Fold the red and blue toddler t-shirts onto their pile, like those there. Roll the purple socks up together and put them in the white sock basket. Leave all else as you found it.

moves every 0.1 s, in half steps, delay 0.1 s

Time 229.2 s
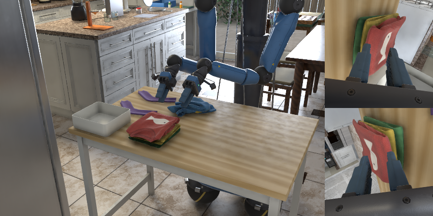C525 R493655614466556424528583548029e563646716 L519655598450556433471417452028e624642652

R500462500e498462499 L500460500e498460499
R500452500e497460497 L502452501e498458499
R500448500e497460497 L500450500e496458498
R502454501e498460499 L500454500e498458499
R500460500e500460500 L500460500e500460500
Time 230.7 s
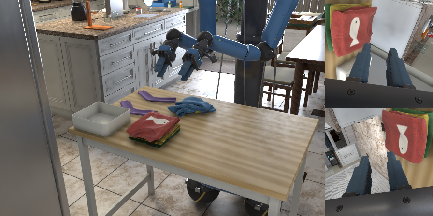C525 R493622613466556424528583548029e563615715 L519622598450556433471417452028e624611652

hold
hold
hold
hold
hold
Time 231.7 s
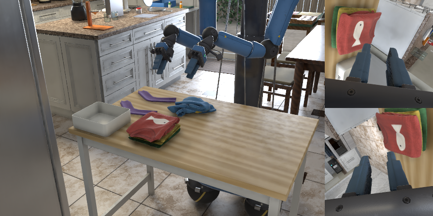C525 R492621618470561427547576544029e563612715 L527621598452561437478423441028e629609652

R495510526500514470503 L542506504519488506503
R495510526500514470500 L542508504519488506500
R495512526498514471500 L540508503519490506500
R496512524498514471500 L539508502518490508500
R498512525500514471500 L539508502520488509500
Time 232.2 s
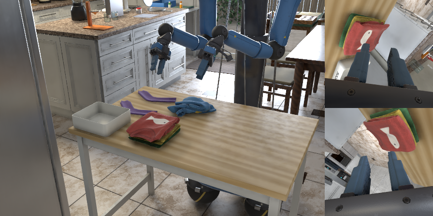C525 R490625626479567429572560535032e563612713 L539623599454569444491434426031e637611653

R498512523500514471500 L538510504521488507500
R498514523500514470500 L538510504519490506500
R498514523499514469500 L535510505519490506500
R501514522498514471500 L533508504518488508500
R501514522500514471500 L532510506519488506500
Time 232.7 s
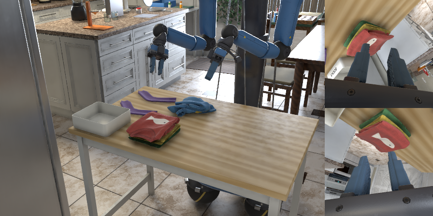C525 R490628632489571431590536523032e562612712 L549626600454575453503449414031e644612655

R504516521500514470503 L532510506519490506503
R504516521500514470500 L532510506518490508500
R504516521500516471500 L530512507518488508500
R504516520498516471500 L527512508519488506500
R507516518498514471500 L527510508521490507500
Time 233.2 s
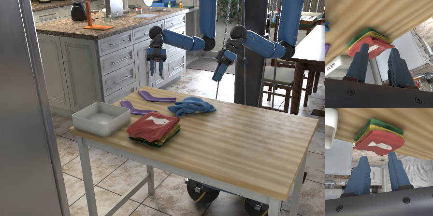C525 R491633638500572431599509509035e561612711 L557629601453580462516466408034e651612657

R507516518500514471500 L526512510521490507500
R508518517500514470500 L525512509519488506500
R508518517502512470500 L523512508518488504500
R510518517506512472500 L522512510520490500500
R510520517509512471500 L519514511521490498500
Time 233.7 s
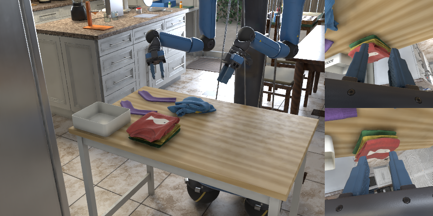C525 R493638643511571430598481496035e560612710 L564632604452583472527484405034e656612660

R511522516507512470500 L520514509519490497503
R511522516507512470500 L522516510519490497500
R512522516509512471500 L522516510519488497500
R512524516509512471500 L521516512521488498500
R513524515507512470500 L520516509521490498500
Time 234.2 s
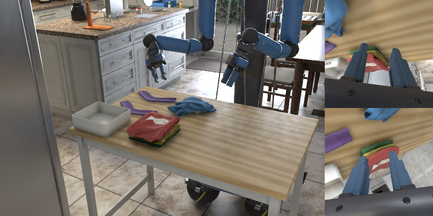C525 R496644647523571434588455483035e559612709 L570637607456588484537501407037e656612661

R513524515507512470500 L517518510519490497500
R514526513509512471500 L517518510519490497500
R514528513509512471500 L517516510519490497500
R516528514509512471500 L517516510519488497500
R516528514507512470500 L517520512520488500500
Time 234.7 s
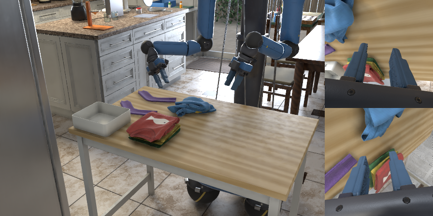C525 R500651651535567435569434470035e557612709 L575641609459591496546517413037e657612662

R517528512507512470500 L515520511520490500503
R518530513509512471500 L513518510519490497500
R519530511508512473500 L512520512519490497500
R519530511508512473500 L511520514521490498500
R517528510508512473500 L510518511519490497500
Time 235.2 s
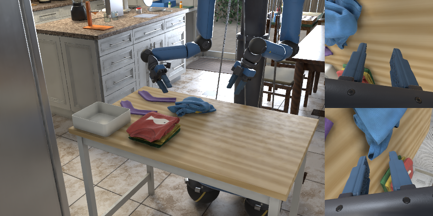C525 R505660654545560434544421458035e556612709 L579647613460591509555532423040e657612663

R511516505504508482500 L506512507512494499500
hold
R500500500
hold
R503502499499498502500
R511508490494488504500
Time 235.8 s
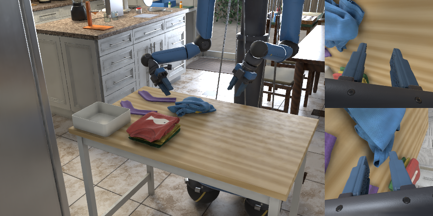C525 R507663655549557434534418454035e555612709 L580649614460591514558537428040e657612663

R520516480487480505500
R523518477484476506500
R523518477484476506500
R521516479484476506500
R520514480486476507500
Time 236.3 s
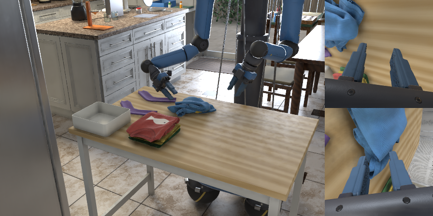C525 R512667650559551437545415473035e551612707 L580649614460591514558537427040e657612663

R519512482491486505500
R518512484
R519514487500500500500
R515512487
R515510487
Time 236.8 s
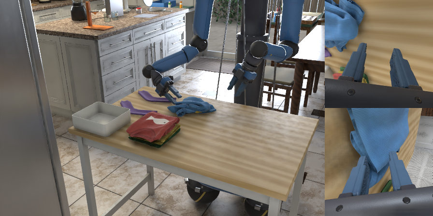C525 R517671645563550440550415482035e550612706 L580649614460591514558537427040e657612663

R515510487
R512510488
R511508490
R505504494
hold
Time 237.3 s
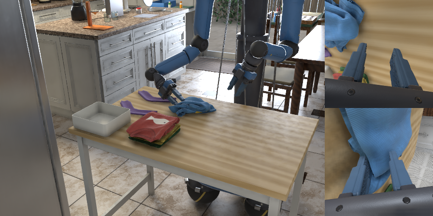C525 R521674642563550440550415481035e551612706 L580649614460591514558537427040e657612663

R500500500
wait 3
R497500497
R495500491
R493500490
R493500490
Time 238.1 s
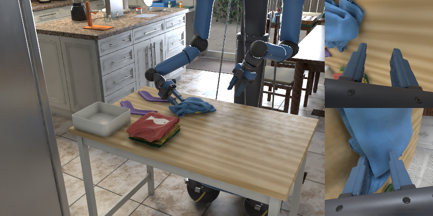C525 R520674641563550440550415481035e550612706 L580649614460591514558537427040e657612663

R496502494506500507500
R501502498512500512500
R504500500513500515500
R503500499513500515500
R501502498513500515500
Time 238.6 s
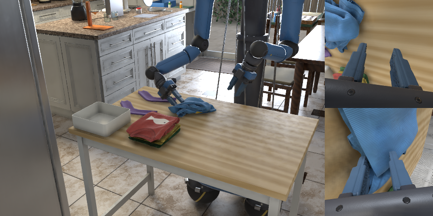C525 R519674640559558444556421476035e552612706 L580649614460591514558537427040e657612663

R501502498511500514500
R501500498508500508500
hold
hold
hold
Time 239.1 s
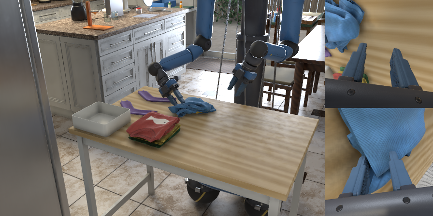C525 R520674639553568449562428469035e555612708 L580649614460591514558537427040e657612663

hold
hold
hold
R500500500500500500495
hold
R500500500500500500495
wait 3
R500500500500500500493
hold
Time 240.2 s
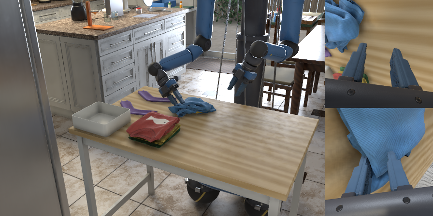C525 R520674639553568449562428469023e555612708 L580649614460591514558537427040e657612663

R499502502500500500494
R499504502
R497504501500500500494
R497504501
R497504501500500500497
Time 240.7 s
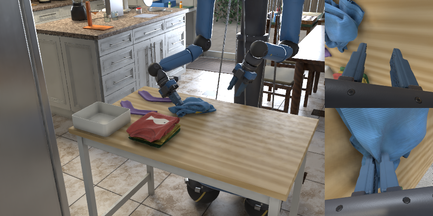C525 R519675639553568449562428469011e554612707 L580649614460591514558537427040e657612663

R497504501
R497504501
R497504501
R498504499
R498504499
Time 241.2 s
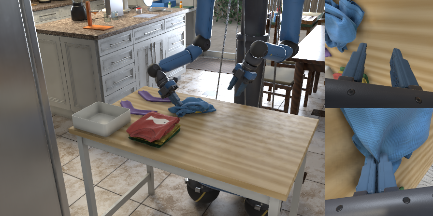C525 R519676640553568449562428469008e554612707 L580649614460591514558537427040e657612663

R497504501
hold
hold
hold
R500486500
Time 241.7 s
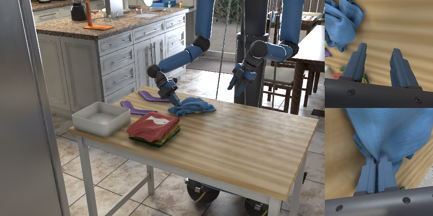C525 R518677640553568449562428469008e553612707 L580649614460591514558537427040e657612663

R500472500
R500466500
R501464498
R503462499
R505460498
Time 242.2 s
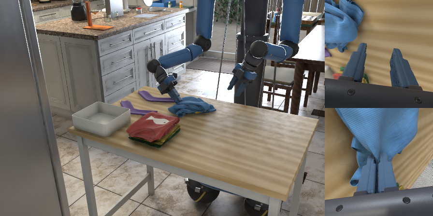C525 R518669640553568449563428469008e555612708 L580649614460591514558537427040e657612663

R508456497
R509454495
R514454493
R514456493
R509472495
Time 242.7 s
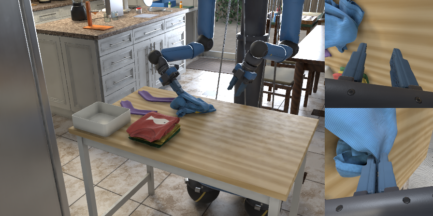C525 R521657638553568449563428469008e558612709 L580649614460591514558537427040e657612663

R503490499
R500498500
hold
hold
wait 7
R498502479
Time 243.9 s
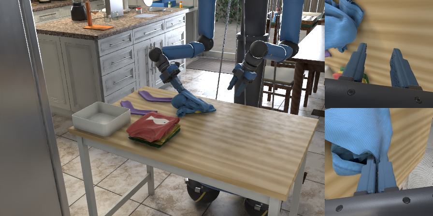C525 R522655638553568449562428469008e558612710 L580649614460591514558537427040e657612663

R496504459
R494506454
R494512456
R494524456
R493536457
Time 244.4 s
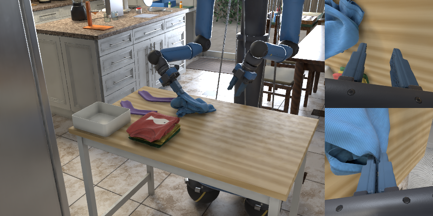C525 R520657627553568450562428469008e552612705 L580649614460591514558537427040e657612663

R493538466
R494534473499500502506
R498520486
hold
hold
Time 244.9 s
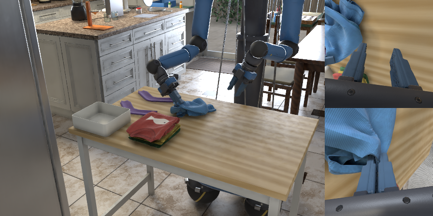C525 R519665620553568450563428470008e548611701 L580649614460591514558537427040e657612663

R500500500500502500513
R500500500
hold
hold
R500500500500500500514
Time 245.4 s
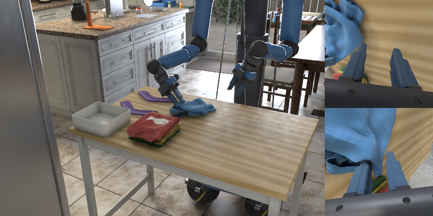C525 R519665620553568449563428469027e548611701 L580649614460591514558537427040e657612663

hold
hold
hold
R498496504
R488484512
R475470522
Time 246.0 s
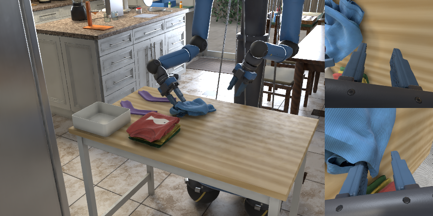C525 R519665621553568449563428469041e548611701 L580649614460591514558537427040e657612663

R462460531
R454460539
R456468544503500508500
R461476544507500518497
R464482545507500523500
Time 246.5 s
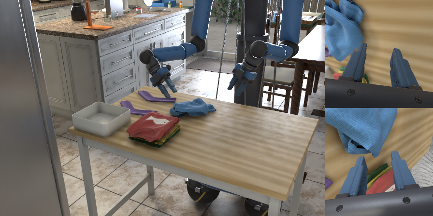C525 R508655631549571450566432468041e546611702 L580649614460591514558537427040e657612663

R465486550507500523500
R467490555508500521500
R466490557508500521497
R467494560507500523500
R470496557506500520500
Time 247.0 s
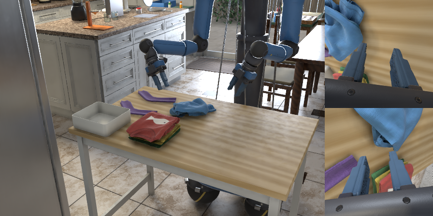C525 R498652645533583455578449464035e550612705 L580649614460591514558537427040e657612663

R484498537503500512500
R494500513
hold
hold
hold
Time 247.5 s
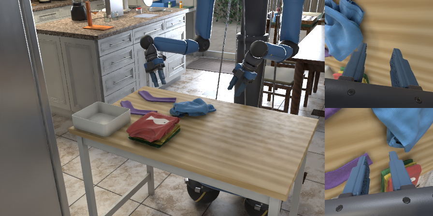C525 R495652652526586457582456463035e553612707 L580649614460591514558537427040e657612663

hold
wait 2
R510500502502488505500
R517502506504474511500
R521504507503470512500
R521504507502470514500
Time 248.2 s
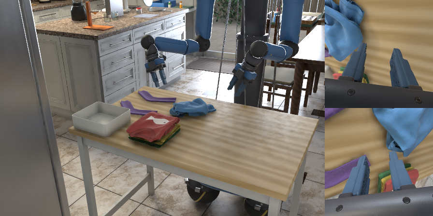C525 R497652653527588461587460470035e553612707 L580649614460591514558537427040e657612663

R522506505502468514500
R520508504505468513500
R517510506505470513500
R517510506502470514500
R517512506502470514500
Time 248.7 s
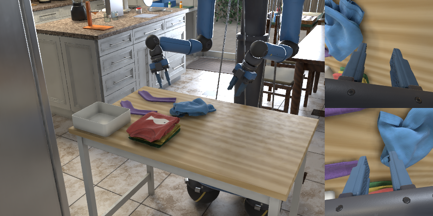C525 R503654654524593473597474499035e558612709 L580649614460591514558537427040e657612663

R518512504503470512500
R516512503503470512500
R515514505503470512500
R516514503502470514500
R514514502502470514497
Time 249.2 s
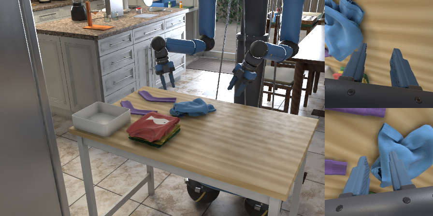C525 R507658655520596481596485524035e560612711 L580649614460591514558537427040e657612663

R514516502505470513497
R514516502505470513500
R513516501502470514497
R513518501503470512500
R513518501503470512500
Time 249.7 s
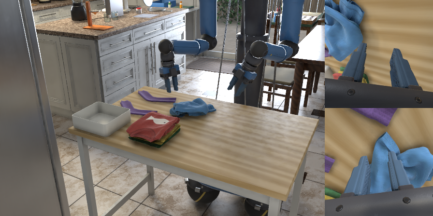C525 R511662656511599489586496550032e564612715 L580649614460591514558537427040e657612663

R513518501503468512500
R513518501504470511500
R512522499504470506500
R512524499505470504500
R509524500505470504500
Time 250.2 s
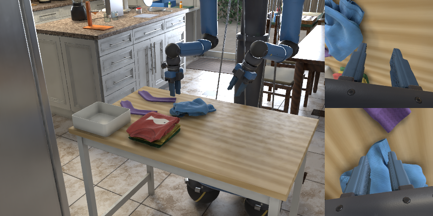C525 R514667656504600495568501573032e565611718 L580649614460591514558537427040e657612663

R509528500506470505500
R507526499506472505500
R505516498503484503500
hold
hold
